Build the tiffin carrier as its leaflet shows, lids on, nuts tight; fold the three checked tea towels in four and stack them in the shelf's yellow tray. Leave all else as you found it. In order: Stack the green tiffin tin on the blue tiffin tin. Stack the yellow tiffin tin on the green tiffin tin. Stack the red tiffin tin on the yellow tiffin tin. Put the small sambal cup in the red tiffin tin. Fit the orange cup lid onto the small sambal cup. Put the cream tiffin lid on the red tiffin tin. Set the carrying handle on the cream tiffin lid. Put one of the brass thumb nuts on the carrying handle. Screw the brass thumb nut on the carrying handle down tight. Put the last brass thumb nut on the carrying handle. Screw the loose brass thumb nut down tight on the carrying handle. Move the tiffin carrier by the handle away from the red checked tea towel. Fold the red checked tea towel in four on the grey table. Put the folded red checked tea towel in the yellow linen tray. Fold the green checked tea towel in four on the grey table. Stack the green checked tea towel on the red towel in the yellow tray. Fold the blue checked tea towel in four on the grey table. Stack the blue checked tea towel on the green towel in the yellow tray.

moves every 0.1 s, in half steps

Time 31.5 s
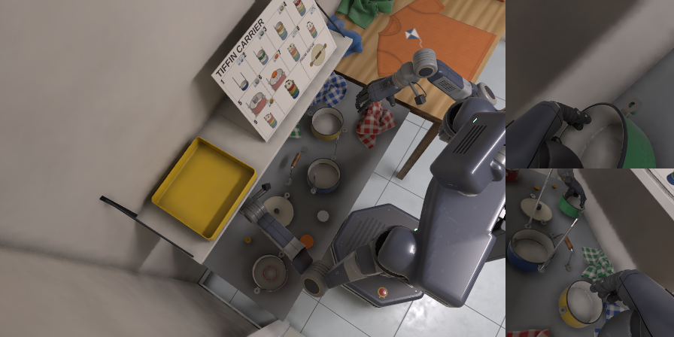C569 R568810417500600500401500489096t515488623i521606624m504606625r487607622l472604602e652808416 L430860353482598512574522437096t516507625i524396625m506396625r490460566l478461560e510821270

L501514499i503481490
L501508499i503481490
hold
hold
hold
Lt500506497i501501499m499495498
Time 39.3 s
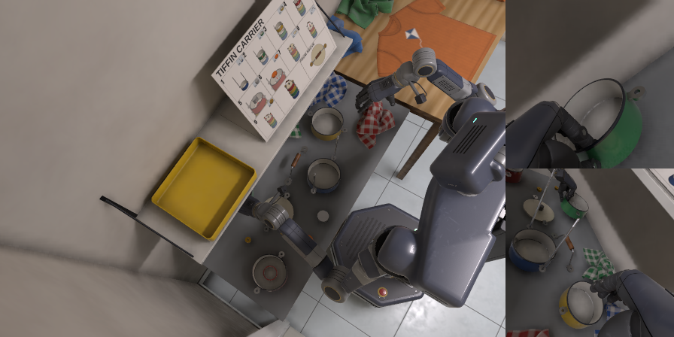C569 R568811417499600500401499486096t515488623i521606624m504606625r487607622l472604602e652809416 L446855343481598512583522449000t513462624i524452625m507446625r490457556l478459551e527830266

R503506506498484504500 L539460481501492499500
R502508509498480504500 L552458474500490497500t512456473i493519490m497523484
R502510511498476504500 L565458471500490497500e547516504
R502512511497472505500 L575466470501490499500e566520511
R502512511497472505500 L580474469500490500500e589524527
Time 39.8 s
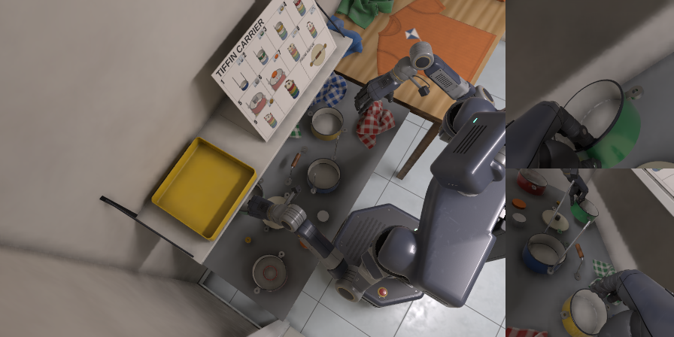C569 R568813420496600498405495469096t515488623i521606624m504606625r487607622l472604602e651810415 L458845337482598511587521455000t513461624i524451625m507446625r490457556l478459551e540835267

R502510511498472507500 L582478469500490500500
R502510511498472507500 L582478469500490500500
R501512513497474505500 L581478470500490500500
R499510511497476505500 L579480472500490500500e634474592
R502508509498478504500 L571484474500492500500t512457473e613464560
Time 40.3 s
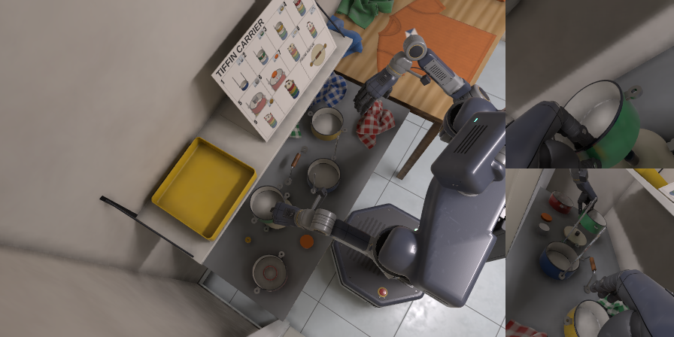C569 R568817424491599492418488444096t515488623i521606624m504606625r487607622l472604602e649811416 L482839328481598509591521466000t514461624i524451625m507446625r490457556l478459551e576835289

R501506504500482503500 L559486476499494499500e587464537
R500504503500488503500 L542490481499496499500
R499502501499492501500 L528494486500496500500
R500500500500496500500 L515496492
hold
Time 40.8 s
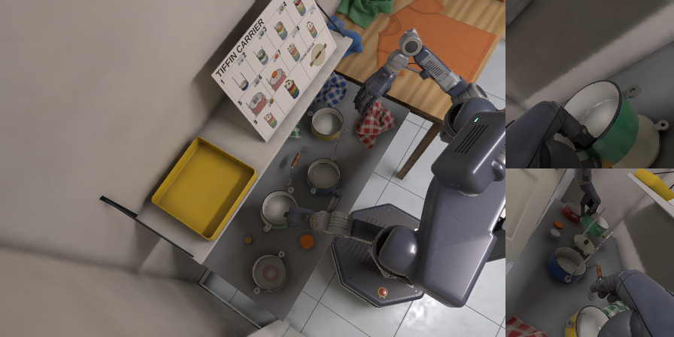C569 R568818425490599490425486435096t515488623i521606624m504606625r487607622l472604602e647810418 L492836324481598508593520470000t514461624i525450626m507446625r490457556l478459551e592828294

hold
hold
Lt512457473i492521489m498524483
hold
R502498496
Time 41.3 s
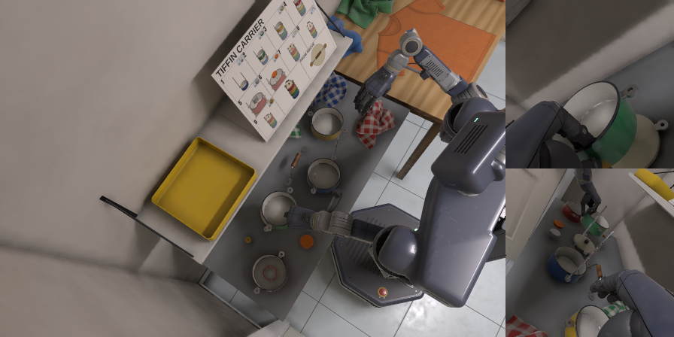C569 R568818425490599491425486435096t515488623i521606624m504606625r487607622l472604602e647810418 L492836324481598508593520469000t515461624i525450626m506447625r490457556l478459551e592828294

R500498494
Lt512457473m499523484
hold
hold
R502496496 L500496497
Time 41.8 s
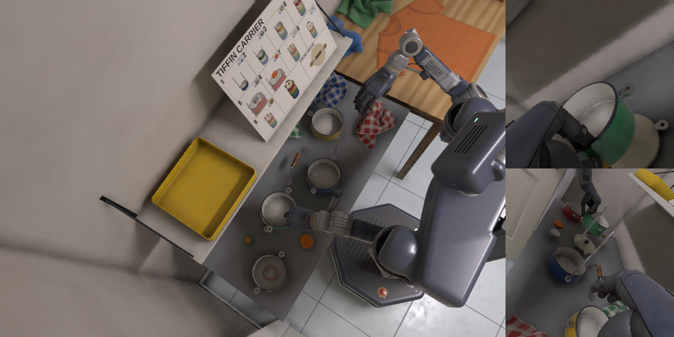C569 R568818425490599491425486435096t515488623i521606624m504606625r487607622l472604602e647810418 L492836324481598508593520469000t515462624i525450626m506447625r490457556l478459551e592828294

R502486496e504484502 L500486497e500490500
R501474499e504470502 L500474497e501474501
R501462499e500462500 L500462497e500462500
R500454497e497458503 L503452497e496462498
R499448496e497454505 L501446499e489466497
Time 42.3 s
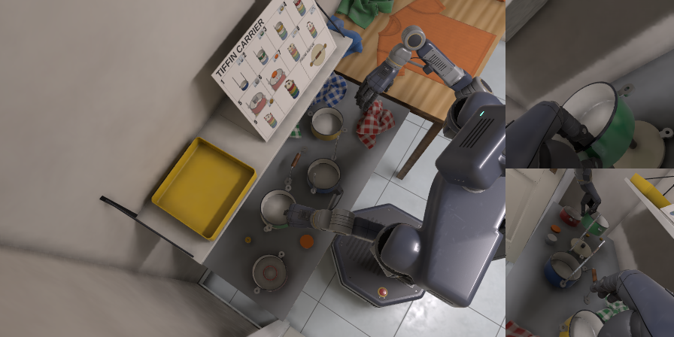C569 R568809425490599491425486435096t515488623i521606624m504606625r487607622l472604602e648802418 L493827324481598508593520469000t515462624i525450626m506447625r490457556l478459551e591822294

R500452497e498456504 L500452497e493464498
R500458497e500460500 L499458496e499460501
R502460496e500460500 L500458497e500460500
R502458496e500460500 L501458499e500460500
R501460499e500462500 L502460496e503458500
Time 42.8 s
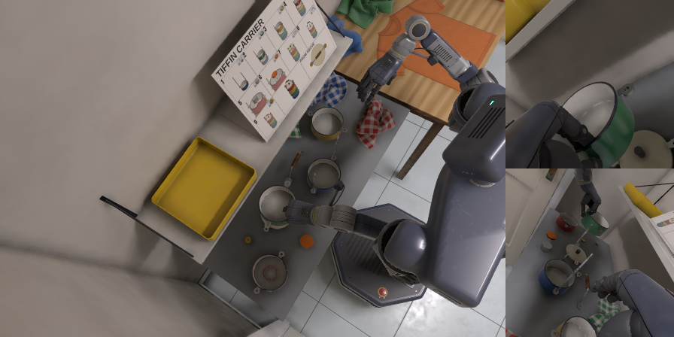C569 R568797425490599491425486435096t515488623i521606624m504606625r487607622l472604602e648791419 L492815324481598508593520469000t515462624i525450626m506447625r490457556l478459551e590811294

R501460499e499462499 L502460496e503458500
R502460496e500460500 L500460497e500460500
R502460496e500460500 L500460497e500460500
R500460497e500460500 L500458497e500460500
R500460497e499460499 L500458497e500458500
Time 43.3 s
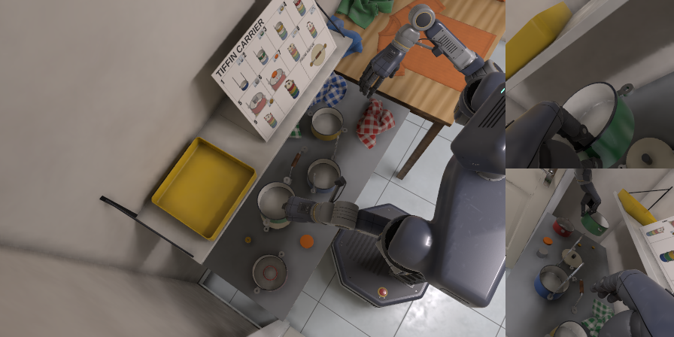C569 R568786425490599491425486435096t515488623i521606624m504606625r487607622l472604602e648780419 L492804324481598508593520469000t515462624i525450626m506447625r490457556l478459551e590800294

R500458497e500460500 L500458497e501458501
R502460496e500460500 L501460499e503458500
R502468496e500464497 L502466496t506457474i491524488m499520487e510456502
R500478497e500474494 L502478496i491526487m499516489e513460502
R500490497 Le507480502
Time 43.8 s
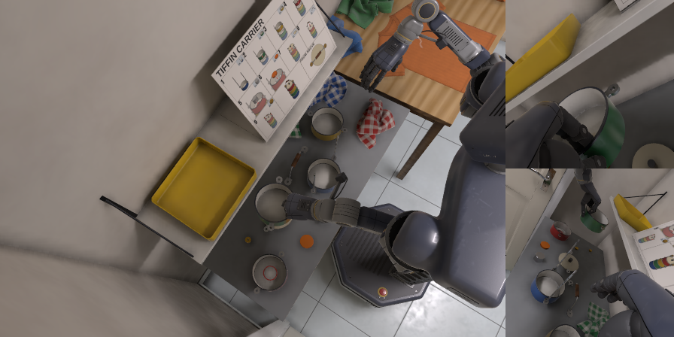C569 R568778425490599491425486435096t515488623i521606624m504606625r487607622l472604602e648770418 L492796324481598508593520469000t520462624i525448626m506451623r490457556l478459551e591789294

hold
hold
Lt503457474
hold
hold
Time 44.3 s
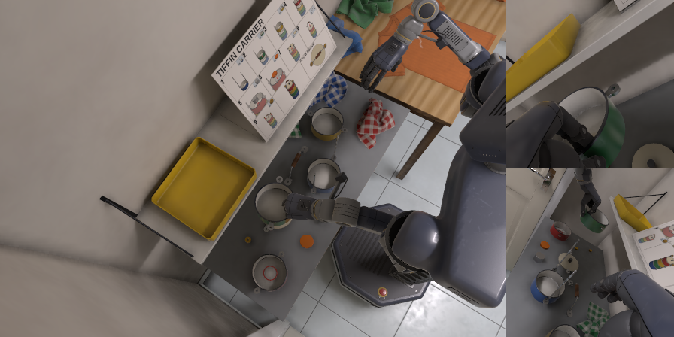C569 R568778425490599491425486435096t515488623i521606624m504606625r487607622l472604602e648770418 L492796324481598508593520469000t520462624i524448626m506451623r490457556l478459551e592789294

Le494506487
Le487510474
Lt502457474i492525487e486512470
L506496500500502500500
L514494504500506500500
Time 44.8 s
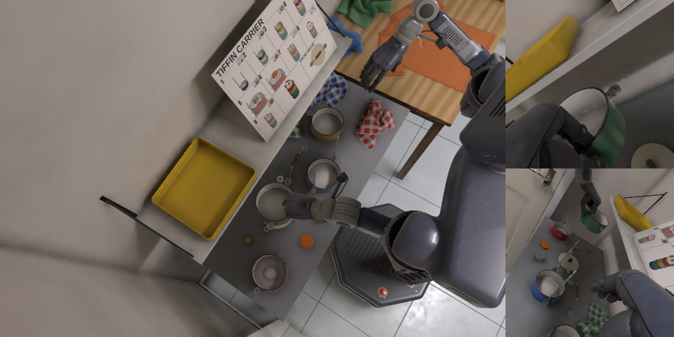C569 R568778425490599491425486435096t515488623i521606624m504606625r487607622l472604602e648770418 L493796325482598508593520468000t519462624i524448626m506451623r490457556l478459551e589791289

L525490510499510499500
L535488515500514497500
L541486519502516496500t501457474m499515489
L548488527502516496500e503500473
L549490537500514497500e500502465
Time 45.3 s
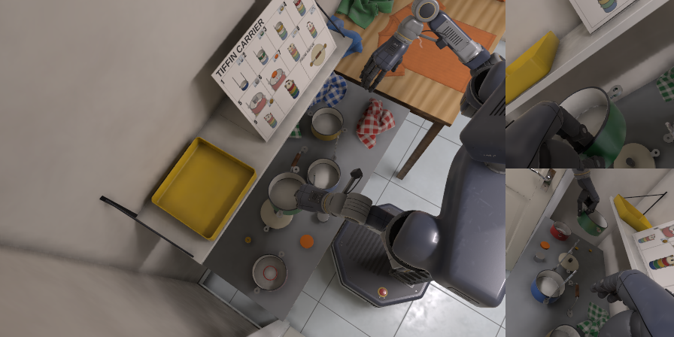C569 R568778425490599491425486435096t515488623i521606624m504606625r487607622l472604602e648770418 L504794331486599510588517456000t519461624i524448626m505450623r490457556l478459551e592790286

L547496541500512500500e506496473
L546498545500512500500t501457475i492524488e511494485
L546500548500512500500
L544500546501510501500
L544498546503510500500t500457474m499517489
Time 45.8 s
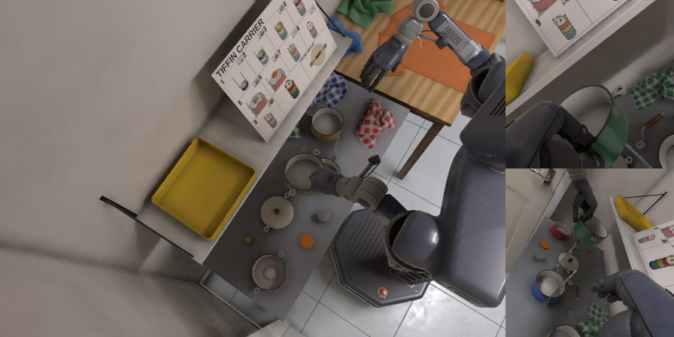C569 R568778425490599491425486435096t515488623i521606624m504606625r487607622l472604602e648770418 L517794345488599511583517447000t518461624i525448626m505449624r490457556l478459551e594788281

L544498546501510499500
L543498545500510500500
L543500545501510501500
L543500545501510501500
L542498540501510499500
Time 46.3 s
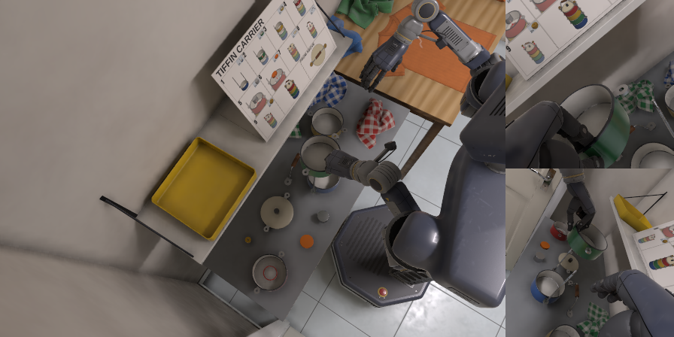C569 R568778425490599491425486435096t515488623i521606624m504606625r487607622l472604602e648770418 L529794358489599512578516439000t518461624i525449626m506449624r490457556l478459551e593789281

L535498533501508499500
L526498525501506501500
L518498517501504501500t499458474i492523489e495502507
L511498509e493504504
L504498502
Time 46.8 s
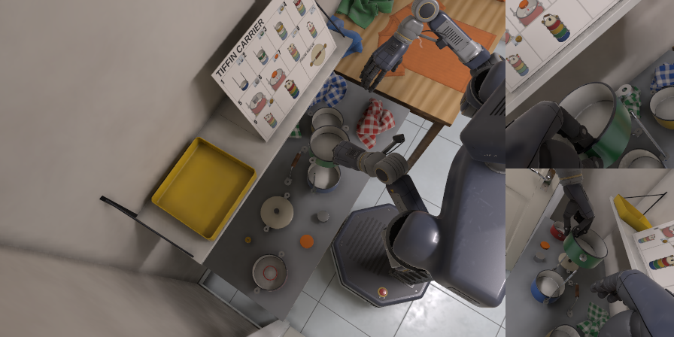C569 R568778425490599491425486435096t515488623i521606624m504606625r487607622l472604602e648770418 L534794364490599513575516436000t516461624i524450626m506448624r490457556l478459551e593789283

hold
hold
hold
hold
hold
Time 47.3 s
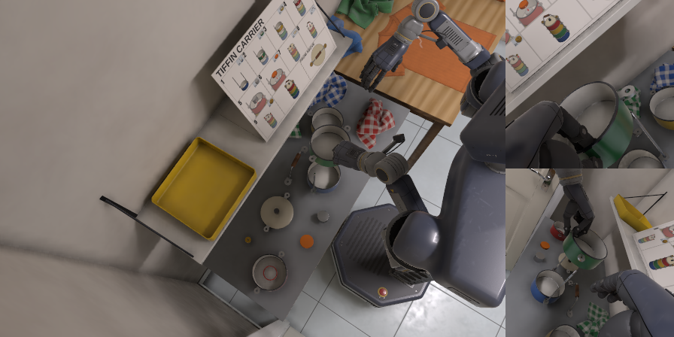C569 R568778425490599491425486435096t515488623i521606624m504606625r487607622l472604602e648770418 L534794364490599513575516436000t515461624i524450626m506448624r490457556l478459551e593789283

L499498496
hold
hold
hold
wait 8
Li493521490
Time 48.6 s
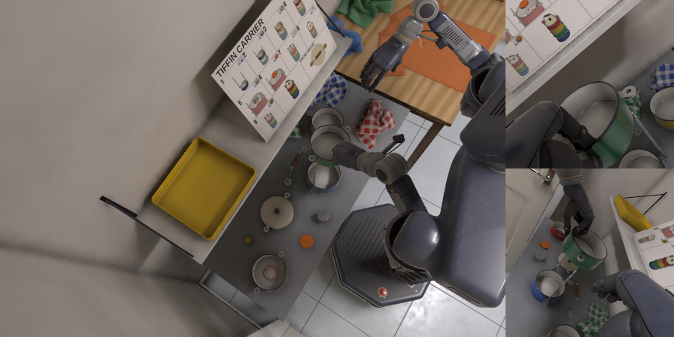C569 R568778425490599491425486435096t515488623i521606624m504606625r487607622l472604602e648770418 L534794364490599513575516436000t515461624i524450626m506448624r490457556l478459551e592789283

hold
hold
hold
hold
hold
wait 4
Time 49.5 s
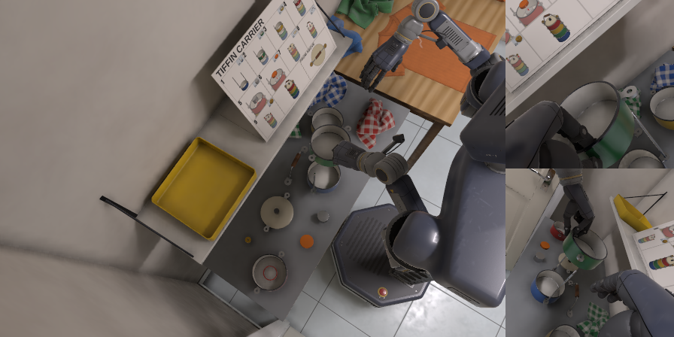C569 R568778425490599491425486435096t515488623i521606624m504606625r487607622l472604602e648770418 L534794364490599513575516436000t515461624i524450626m506447624r490457556l478459551e592789283

hold
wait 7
L502500496501496501500t501457474i493520490
L502500496503494500500
L503500497503494500500
L503500497500494500500
